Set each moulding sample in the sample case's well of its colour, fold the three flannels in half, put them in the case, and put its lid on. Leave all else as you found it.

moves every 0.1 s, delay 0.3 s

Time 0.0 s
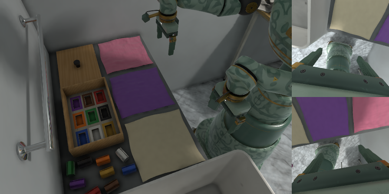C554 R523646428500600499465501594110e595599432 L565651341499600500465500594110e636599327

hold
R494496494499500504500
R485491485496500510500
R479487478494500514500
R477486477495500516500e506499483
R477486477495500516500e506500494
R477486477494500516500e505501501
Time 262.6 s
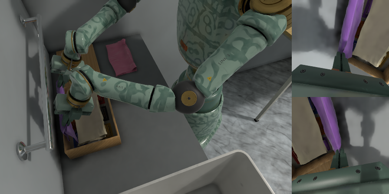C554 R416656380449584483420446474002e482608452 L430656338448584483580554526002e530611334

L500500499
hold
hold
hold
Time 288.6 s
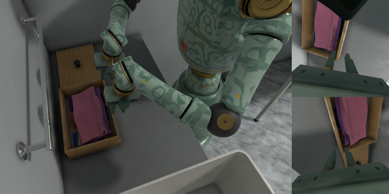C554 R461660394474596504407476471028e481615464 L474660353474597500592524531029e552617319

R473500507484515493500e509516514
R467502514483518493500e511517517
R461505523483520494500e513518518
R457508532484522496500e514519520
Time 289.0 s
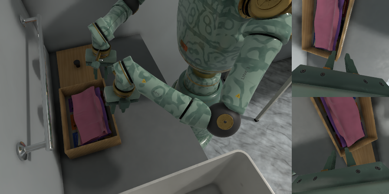C554 R453659394484598490402483491028e484619467 L474660353474597501592524531029e552617319

R456512543485523498500e515518521
R457515552487523499500e516517521
R461517558490522500500e516515520
R467519559493521501500e515513518
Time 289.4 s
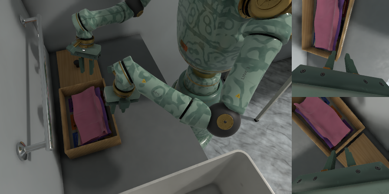C554 R433663408485594468405495529028e490629477 L474660353474597501592524531029e552617319

R473518556495519502500e514511516
R481515549497515502500e512509513
R488511539499511501500e509506510
R493506525500507501500e505504506
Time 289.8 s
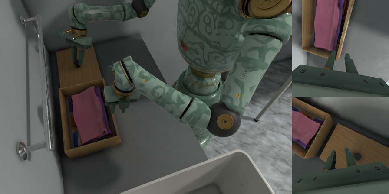C554 R419670430476590463416500555028e495633483 L474660353474597501592524531029e552617319

R497503511e503502503
hold
hold
R501499500500500500500
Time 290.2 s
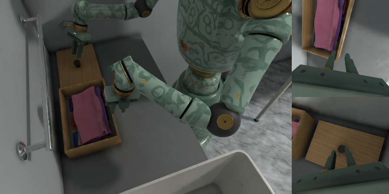C554 R414674445469588465425500566028e499636488 L474660353474597501592524531029e552617319

hold
R500500500500500500512 L504500500499500500506
R499503499 L516501499497499501500
R499506498500500500509 L526502498495499501505
R500507498 L530501498494499502500
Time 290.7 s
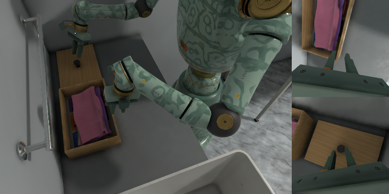C554 R415674445469588465425500566031e500636488 L474660353474597500592524531033e552617319

R499507499500500500510 L530502498494498502505
R499507499 L530502498493498501500
R499506498 L529502498493498501505
L529502498494498501500
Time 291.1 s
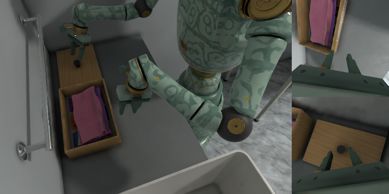C554 R414677444469588465425500566060e499636488 L485660353472596493591529530045e558617316

R500501500 L526502498495499501500
L515501499497500500500
hold
L500500500
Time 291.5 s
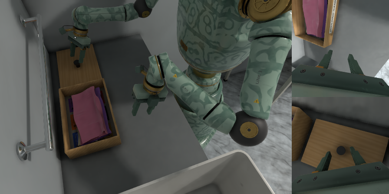C554 R413679443469588465425500566060e499636487 L498662352470594483589534530050e567617313

hold
hold
hold
R499507499500500500496
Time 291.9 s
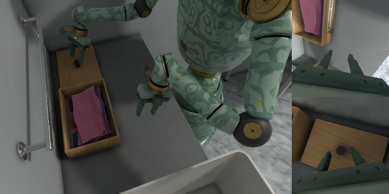C554 R413680444469588465425500566060e499636487 L500662352470594481589534529050e569617312

R497514497500500500492
R496515496
R497512497500500501497
R498509498
R498507498500500500497
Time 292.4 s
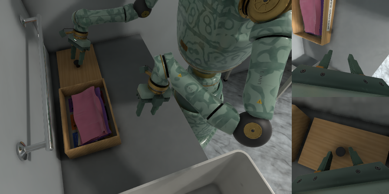C554 R413684443469589465425500566052e498635486 L500662352470594481589534529050e569617312

R498505498
R499504498
hold
hold
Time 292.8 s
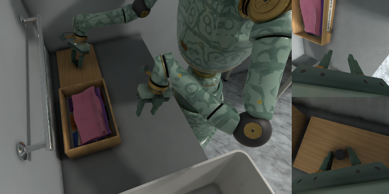C554 R411688442469588465425500566046e497635485 L500662352470594481589534529050e569617312

R501499500500500500460
R501499500500500500460
R500499500500500500490
R500499500500500500490
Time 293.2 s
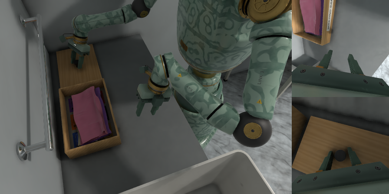C554 R411688441469588465425500566033e496634485 L500662352470594481589534529050e569617312

R500499500500500500490
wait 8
R500493500
R501487499
R501484499
R501482499 L501499500
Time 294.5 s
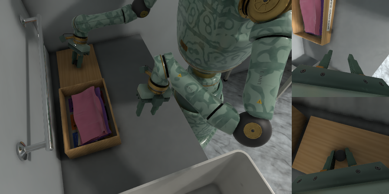C554 R411688441469589465425500566031e496634485 L500662352470594481589534529050e569617312

R501479499
R501477499
R501476498
R501475497
